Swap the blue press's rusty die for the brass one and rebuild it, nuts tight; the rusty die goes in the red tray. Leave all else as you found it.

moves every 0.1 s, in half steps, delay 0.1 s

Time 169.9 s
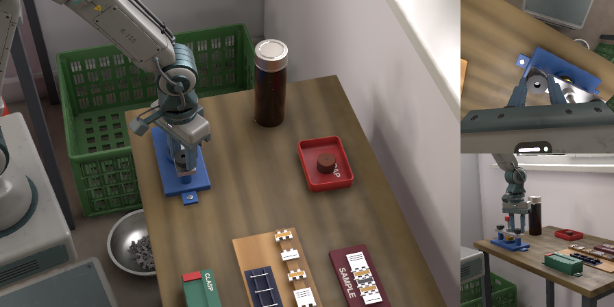C549 R477776484500600500439500579034e423648474

R501502502502612499500
R501502502500614500500e496504529
R501504502500614500500
R501504502502612499500
R501504502502612499500
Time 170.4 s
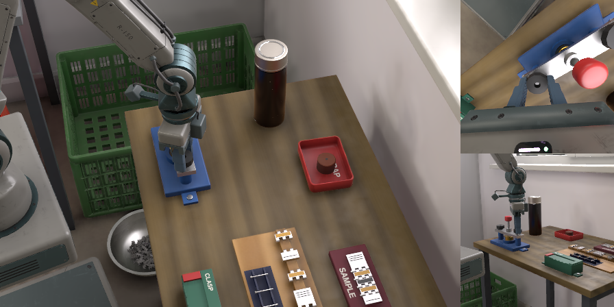C549 R477776484500600500538500592034e421649481

R501504502500612500500
R501504502500612500500
R501504502502614499500
R501504502502614499500
R501504502500612500500
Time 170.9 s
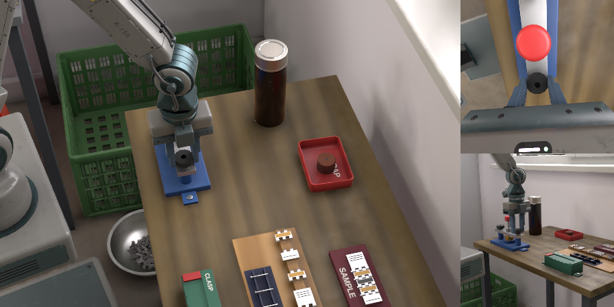C549 R477776484500600500599500513034e420650487

R501504502500612500500
R501504502502612499500e494514543
R501504502502612499500
R501504502500612500500
R501504502501606502500e495524555
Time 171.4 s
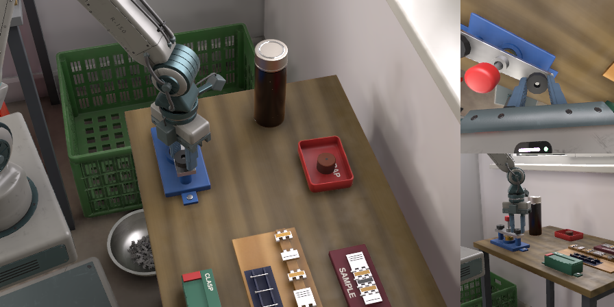C549 R477776484500600500562500421034e418653497

R501504502502568499500
hold
hold
R501504502500500500500
hold
hold
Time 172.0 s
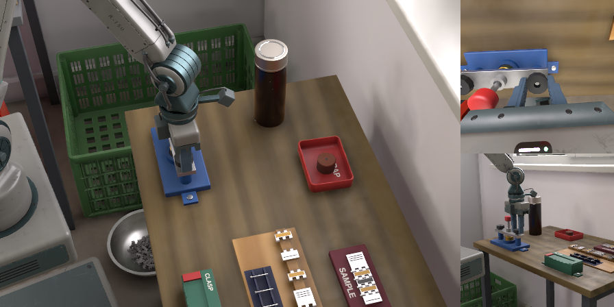C549 R477776484500600500525500403034e417656505

R500500500500500500500
hold
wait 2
R500500500500500500511
hold
hold
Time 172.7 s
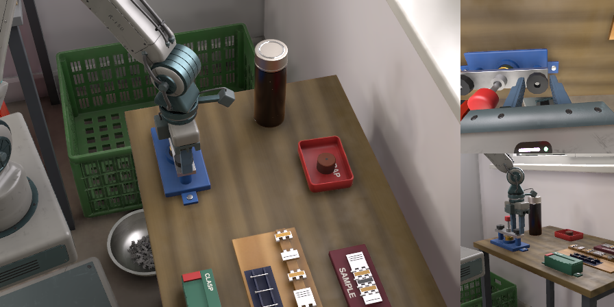C549 R477776484500600500525500403045e416656505

hold
R500500500500496500500
R500502500500458500500
R500504500500412500500
R500502500500386500500
R500500500500380500500
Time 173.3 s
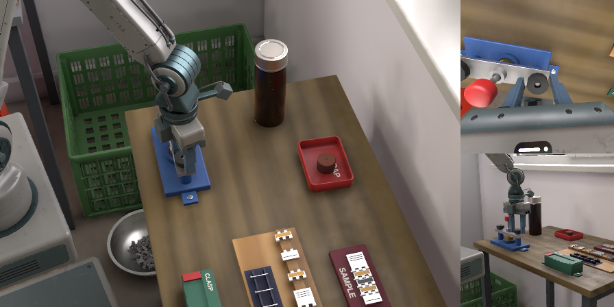C549 R477776484500600500554499416045e417654501

R501498502502380499500
R500498500500380500500
R500500500500380500500
R500500500500380500500
R500500500500380500500
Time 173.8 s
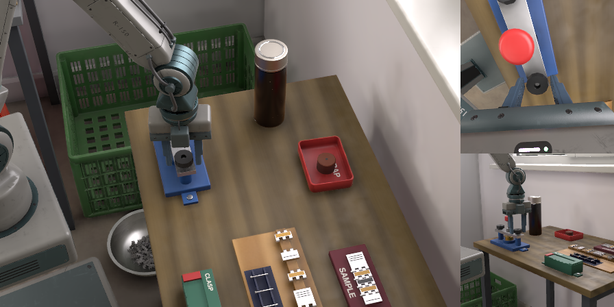C549 R477776484500600500599500512045e420651489

R500498500500380500500
R500498500500380500500
R500500500500380500500
R500500500500380500500
R500500500500380500500
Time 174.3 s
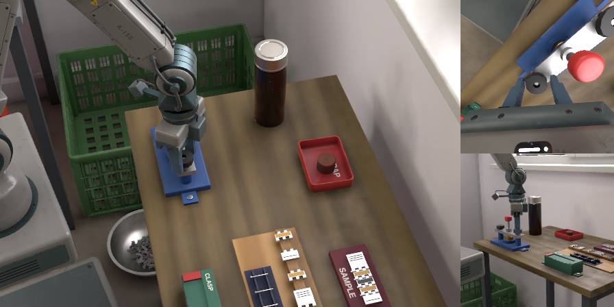C549 R477776484500600500532500595045e421649481

R499498498500380500500
R499500498500380500500
R500500500500380500500
R500500500500380500500
R500498500500380500500
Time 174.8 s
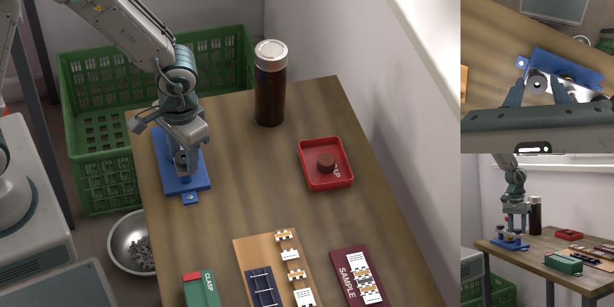C549 R477776484500600500429500570045e423649475

R500498500500382500500
R500500500499380498500
R500500500499380498500
R500500500500380500500
R500500500500380500500
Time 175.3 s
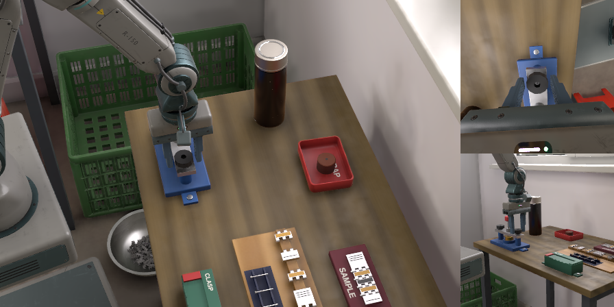C549 R477776484501600500406501467045e424648469

R500500500500380500500
R500498500500380500500
R502498499500380500500e504500485
R500500500500384500460
R500500500500420500460
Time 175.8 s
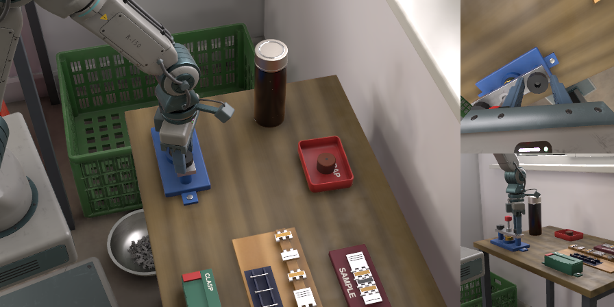C549 R477776484500600500489500401045e425648464

R500500500500466500465
hold
R500500500500504500500
R500500500500542500500
R500502500500588500500
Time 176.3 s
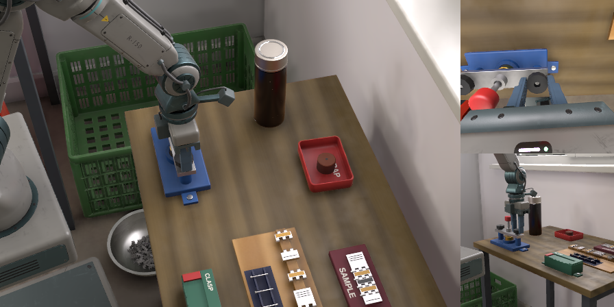C549 R477776484500600500524500403034e425649463

R500502500500614500500
R500502500500620500500
R500502500500622500500
R500502500500622500500
R500502500502620499500
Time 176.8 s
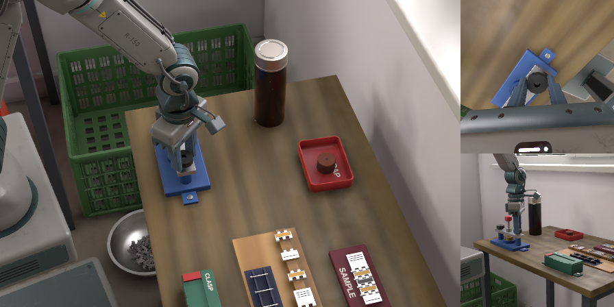C549 R477776484500600500433500426034e424648467

R501502502502620499500
R501502502500622500500
R501502502502622499500
R501502502502620499500
R501502502500620500500
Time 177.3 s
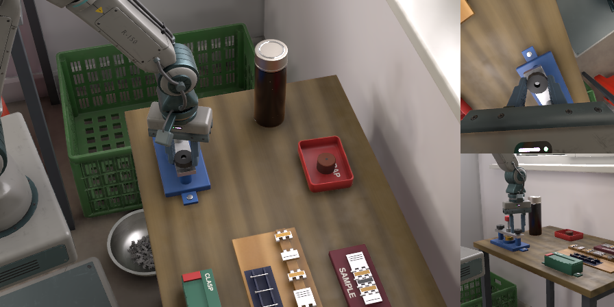C549 R477776484500600500404500528034e423648472

R501502502500620500500
R501502502502622499500
R501502502502622499500e495504527
R501502502500620500500
R501502502502620499500
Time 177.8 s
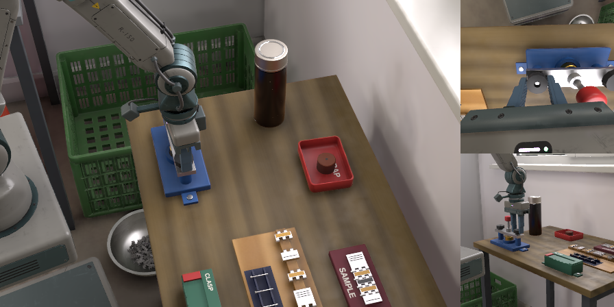C549 R477776484500600500483500599034e421649478

R501502502502620499500
R501502502502620499500
R501502502502622499500
R500502500502622499500
R500502500502620499500
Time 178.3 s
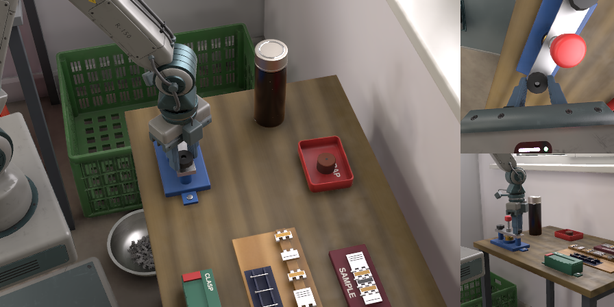C549 R477776484500600499581500558034e420650485

R500502500500620500500
R500502500500620500500e494512543
R500502500500620500500
R500504500500622500500
R500504500500622500500
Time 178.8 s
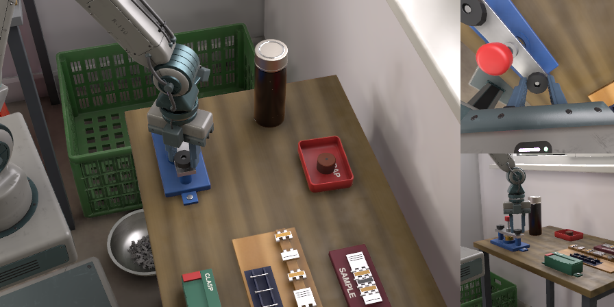C549 R477776484500600500588500452034e418652494

R500504500500616500500
R500504500500580500500
R500504500500534500500
hold
hold
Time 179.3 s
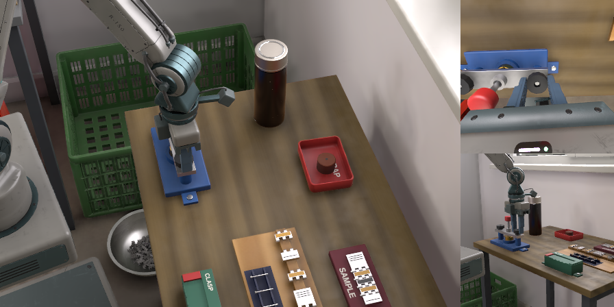C549 R477776484500600500526500403034e417656504

R500500500500500500500
hold
hold
hold
R500500500500500500510
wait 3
R500500500500486500500
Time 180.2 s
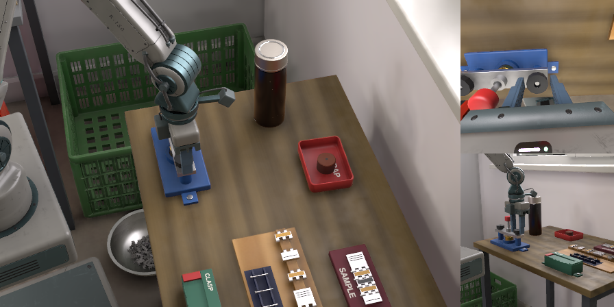C549 R477776484500600500525500403044e417656504

R500502500500444500500
R500502500500402500500
R500500500502384499500
R500500500502380499500
R500500500500380500500
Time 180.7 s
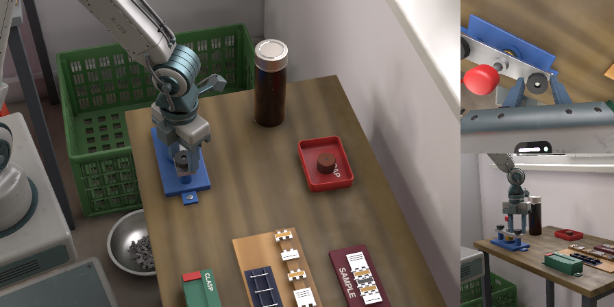C549 R477776484500600500576500435044e418653496

R500500500500380500500
R500498500500380500500
R500498500499380498500
R500500500499380498500
R499500498500380500500
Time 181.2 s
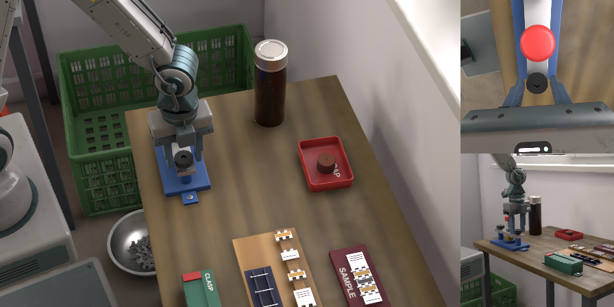C549 R477776484501600500592500540044e420650486

R499500498500380500500
R500500500500380500500
R500500500500380500500
R502500499500380500500
R500500500500380500500
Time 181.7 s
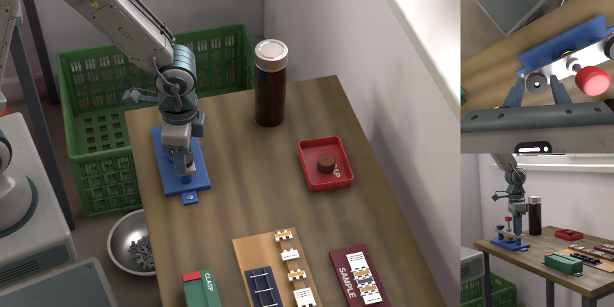C549 R477776484500600500504500600044e422649479

R500500500500380500500
R500500500500380500500
R500498500499380498500
R500498500499380498500
R500500500500380500500
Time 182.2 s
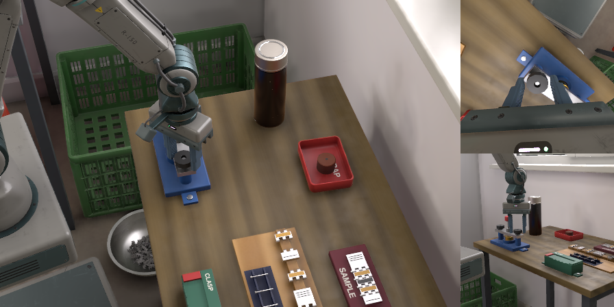C549 R477776484500600500412500547044e423648473

R500502500500380500500
R500500500500380500500
R500498500500380500500
R500500500499380498500
R500500500499380498500
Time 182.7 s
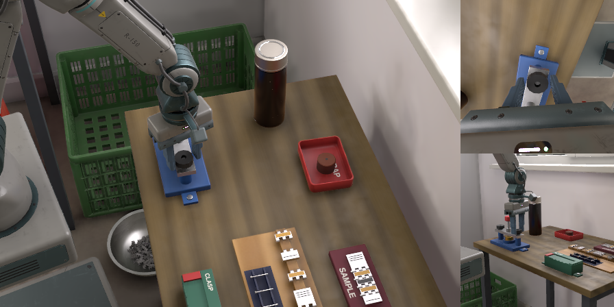C549 R477776484500600500419500441044e424648467

R500500500500380500500
R499500498500380500500
R500500500500392500460e503502488
R500500500500436500460
R500500500500478500460
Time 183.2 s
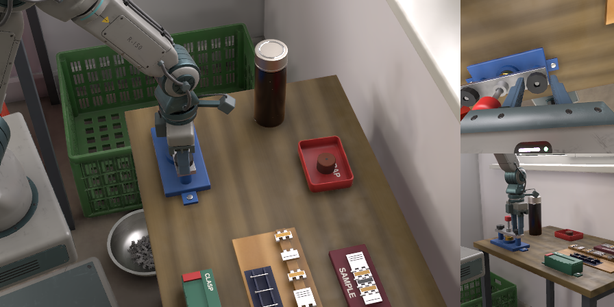C549 R477776484500600500515500401044e426649462

R500500500500496500490
R500500500500512500490
R500500500500556500490
R500502500500598500500
R500502500500616500500
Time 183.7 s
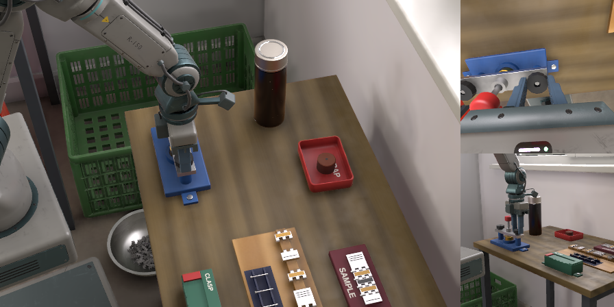C549 R477776484500600500508500400035e425649463

R500502500500620500500
R500502500500622500500
R500502500500622500500
R500502500500620500500
R500502500502620499500
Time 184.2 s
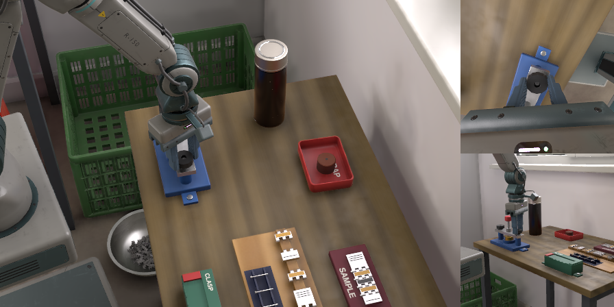C549 R477776484500600500414500448035e424648468

R501502502502620499500
R501502502500622500500
R501502502502622499500
R501502502502620499500
R501502502500620500500
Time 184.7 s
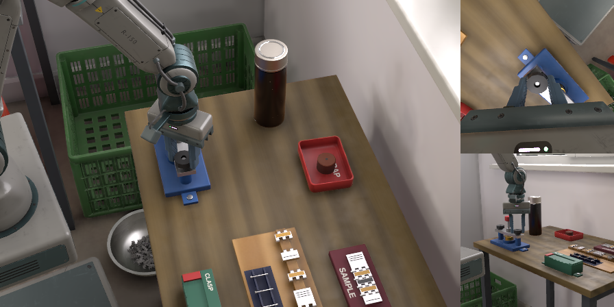C549 R477776484500600500416500554035e423648473

R501502502500620500500
R501502502502622499500e496502529
R501502502502622499500
R501502502502620499500
R501502502502620499500
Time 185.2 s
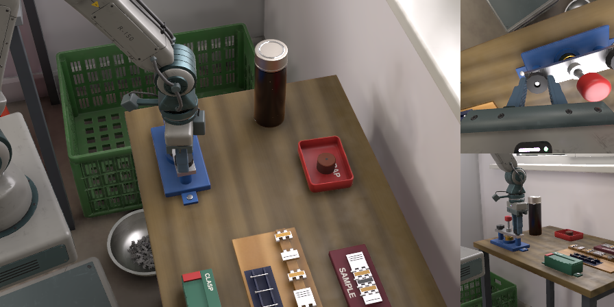C549 R477776484500600499513500599035e421649480

R501502502502620499500
R500502500502620499500
R500502500502620499500
R500502500502622499500
R500502500502622499500
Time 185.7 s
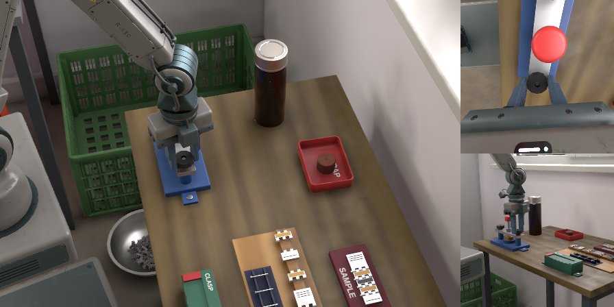C549 R477776484500600499595500533035e420650487

R500502500502620499500
R500504500500620500500e493514545
R500504500500620500500
R500504500500620500500
R500504500500610500500
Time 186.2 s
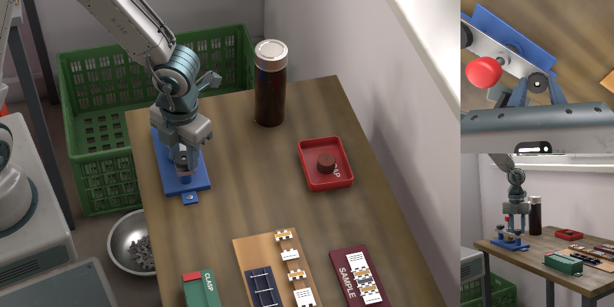C549 R477776484500600500571500429035e418653497

R500504500500566500500
R500504500500524500500
hold
hold
R500500500500500500500
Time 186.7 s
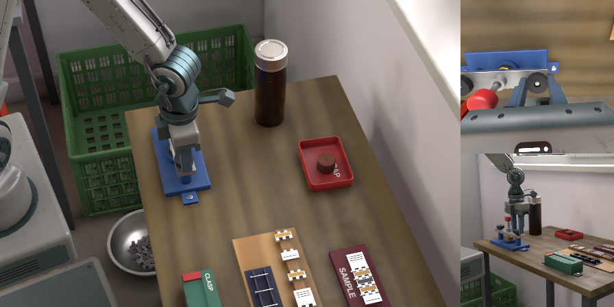C549 R477776484501600500525500403035e417656503

hold
hold
hold
R500500500500500500510
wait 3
R500500500500494500500
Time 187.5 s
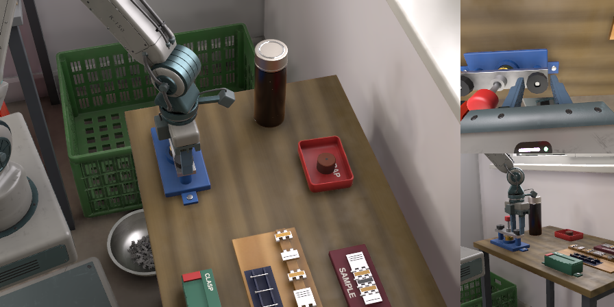C549 R477776484501600500525500403045e417656503

R500502500500454500500
R500502500500408500500
R500500500500384500500
R500500500500380500500
R500500500500380500500
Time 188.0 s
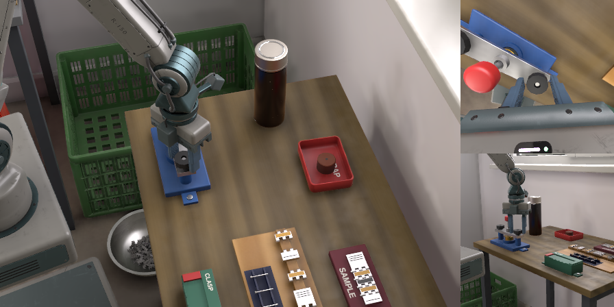C549 R477776484500600500580500440045e418653497

R500500500502380499500
R500498500500380500500
R500498500500380500500
R500500500500380500500
R499500498500380500500
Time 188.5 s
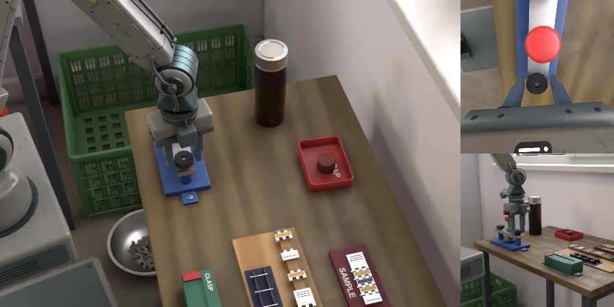C549 R477776484500600500589500546045e420650486

R500500500500380500500
R500500500500380500500
R500500500500380500500
R500500500500380500500
R500500500500380500500
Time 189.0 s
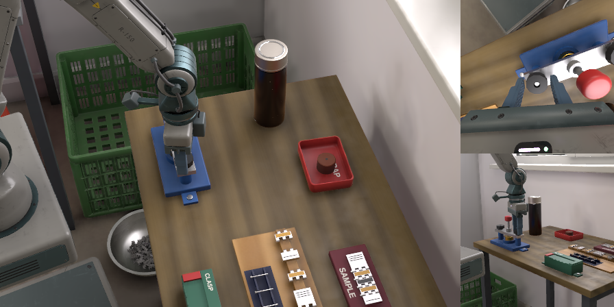C549 R477776484500600500497500600045e422649479

R500500500500380500500
R500500500500380500500
R500500500500380500500
R499498498499380498500
R499498498499380498500
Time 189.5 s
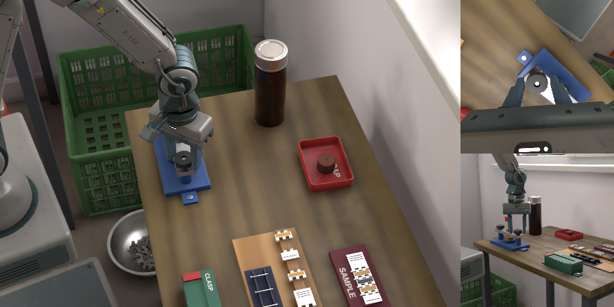C549 R477777484500600500409500541045e424649473

R500500500500380500500
R500502500500380500500
R500500500500380500500
R500498500500380500500
R502500499500380500500
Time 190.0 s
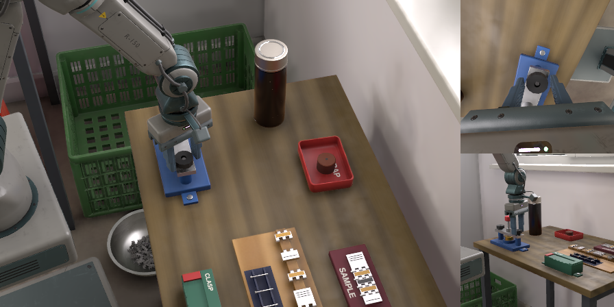C549 R477776484500600500424500436045e425649468

R500500500500380500500
R500500500500380500500
R500500500500386500460
R500500500500426500460e501500493
R500500500500472500460
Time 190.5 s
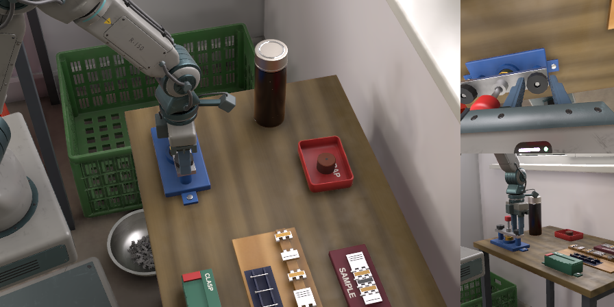C549 R477776484500600500519500402036e426649462

R500500500500494500490
R500500500500506500490
R500500500500546500490
R500500500500592500500
R500500500500616500500
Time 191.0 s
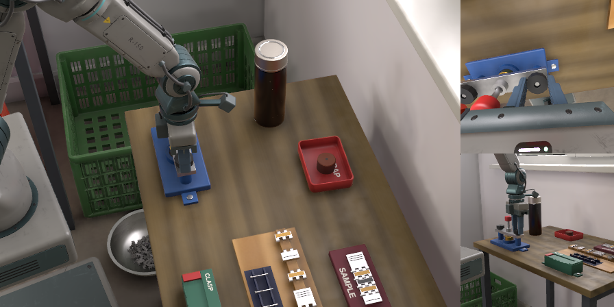C549 R477776484500600500502500400035e426649463

R500500500500620500500
R500500500500620500500
R500500500500620500500
R501500502500620500500
R501500502500620500500
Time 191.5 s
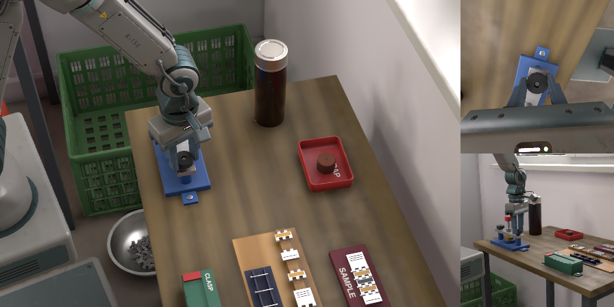C549 R477776484500600500411500454035e425649468

R501500502500620500500
R501500502500620500500
R501500502500620500500
R501500502502620499500
R501500502502620499500
